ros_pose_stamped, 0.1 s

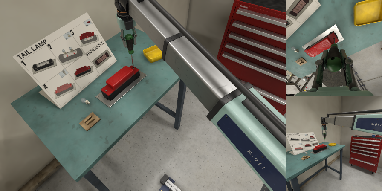R 860 -239 220, 0 0 -100, -48 -88 0, 32. Base. Camera 298 238 733, 46 -43 -78, -74 -67 -7
pose: {position: {x: 0.8595, y: -0.2385, z: 0.2199}, orientation: {x: 0.969, y: -0.247, z: -0.001, w: 0.000}}
gripper: {position: 0.0324}
base: {forward: 0.0000, left: 0.0000, turn_left: 0.000}

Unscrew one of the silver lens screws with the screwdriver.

pose: {position: {x: 0.8596, y: -0.2385, z: 0.2229}, orientation: {x: 0.965, y: -0.264, z: -0.001, w: 0.000}}
gripper: {position: 0.0183}
base: {forward: -0.0001, left: 0.0000, turn_left: 0.000}
